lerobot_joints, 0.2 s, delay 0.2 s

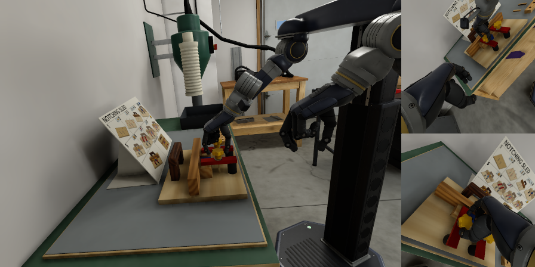R joints 14 50 -67 92 10 -103 76, 523 -59 119, 0 0 -100, 91 -40 0, 28, tips 16 17 125, 15 77 125, 6 44 65, -10 41 58, -22 41 53. L joints 63 49 -54 117 66 -98 -10, 424 221 215, 0 0 -100, -77 64 0, 38, tips 15 -20 124, 24 -73 125, 7 -73 125, -10 -40 66, -21 -39 60. Torso joints 633. Base. Camera 775 545 417, -30 -90 -33, -93 35 -11
{"right_j1.pos": 14.0, "right_j2.pos": 50.5, "right_j3.pos": -66.9, "right_j4.pos": 92.2, "right_j5.pos": 10.5, "right_j6.pos": -103.0, "right_j7.pos": 75.5, "right_grip.pos": 29, "right_thumb_x.pos": 15.9, "right_thumb_y.pos": 17.1, "right_thumb_z.pos": 124.5, "right_index_x.pos": 15.3, "right_index_y.pos": 76.5, "right_index_z.pos": 125.4, "right_middle_x.pos": 6.1, "right_middle_y.pos": 43.8, "right_middle_z.pos": 65.5, "right_ring_x.pos": -9.6, "right_ring_y.pos": 40.6, "right_ring_z.pos": 58.2, "right_little_x.pos": -22.1, "right_little_y.pos": 40.6, "right_little_z.pos": 53.0, "left_j1.pos": 63.2, "left_j2.pos": 48.8, "left_j3.pos": -53.8, "left_j4.pos": 117.1, "left_j5.pos": 65.8, "left_j6.pos": -97.5, "left_j7.pos": -9.9, "left_grip.pos": 40, "left_thumb_x.pos": 15.0, "left_thumb_y.pos": -20.0, "left_thumb_z.pos": 124.1, "left_index_x.pos": 24.0, "left_index_y.pos": -73.2, "left_index_z.pos": 125.4, "left_middle_x.pos": 6.7, "left_middle_y.pos": -73.1, "left_middle_z.pos": 125.4, "left_ring_x.pos": -9.9, "left_ring_y.pos": -40.0, "left_ring_z.pos": 66.0, "left_little_x.pos": -21.4, "left_little_y.pos": -39.4, "left_little_z.pos": 59.7, "t1.pos": 632.9, "forward.pos": 0.0, "left.pos": 0.0, "turn_left.pos": 0.0}

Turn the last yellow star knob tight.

{"right_j1.pos": 33.9, "right_j2.pos": 52.1, "right_j3.pos": -73.3, "right_j4.pos": 97.4, "right_j5.pos": 37.5, "right_j6.pos": -73.5, "right_j7.pos": 24.1, "right_grip.pos": 32, "right_thumb_x.pos": 14.9, "right_thumb_y.pos": 15.1, "right_thumb_z.pos": 124.5, "right_index_x.pos": 15.3, "right_index_y.pos": 78.5, "right_index_z.pos": 125.4, "right_middle_x.pos": 6.1, "right_middle_y.pos": 43.4, "right_middle_z.pos": 73.7, "right_ring_x.pos": -9.5, "right_ring_y.pos": 39.4, "right_ring_z.pos": 63.9, "right_little_x.pos": -21.1, "right_little_y.pos": 38.7, "right_little_z.pos": 57.0, "left_j1.pos": 63.1, "left_j2.pos": 49.0, "left_j3.pos": -53.6, "left_j4.pos": 117.0, "left_j5.pos": 65.9, "left_j6.pos": -97.6, "left_j7.pos": -9.8, "left_grip.pos": 40, "left_thumb_x.pos": 15.1, "left_thumb_y.pos": -20.1, "left_thumb_z.pos": 124.1, "left_index_x.pos": 23.9, "left_index_y.pos": -73.2, "left_index_z.pos": 125.3, "left_middle_x.pos": 6.7, "left_middle_y.pos": -73.1, "left_middle_z.pos": 125.4, "left_ring_x.pos": -9.9, "left_ring_y.pos": -40.3, "left_ring_z.pos": 65.8, "left_little_x.pos": -20.8, "left_little_y.pos": -39.2, "left_little_z.pos": 59.0, "t1.pos": 631.9, "forward.pos": 0.0, "left.pos": 0.1, "turn_left.pos": 0.0}
